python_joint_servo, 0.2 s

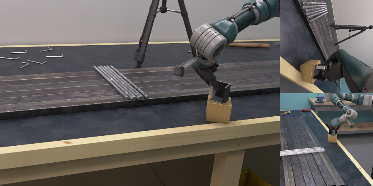R joints 102 41 -115 121 62 -114 95, 447 -230 963, -30 -52 -80, 86 -51 0, 7, tips 16 30 124, 16 59 126, 7 45 63, -10 43 56, -22 41 51. Torso joints 686. Camera -21 804 1353, 54 -76 -36, -80 -60 7
arm.servo_j([1.778, 0.712, -2.006, 2.105, 1.076, -1.991, 1.650])
arm.gripper.move(0.007)
arm.move_thumb(0.016, 0.030, 0.124)
arm.move_index(0.016, 0.059, 0.126)
arm.move_middle(0.007, 0.045, 0.063)
arm.move_ring(-0.010, 0.043, 0.056)
arm.move_little(-0.022, 0.041, 0.051)
torso.move(0.686)

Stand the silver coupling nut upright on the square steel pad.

arm.servo_j([1.803, 0.713, -2.041, 2.109, 1.094, -1.971, 1.660])
arm.gripper.move(0.000)
arm.move_thumb(0.016, 0.042, 0.121)
arm.move_index(0.018, 0.048, 0.122)
arm.move_ring(-0.011, 0.042, 0.056)
arm.move_little(-0.021, 0.041, 0.051)
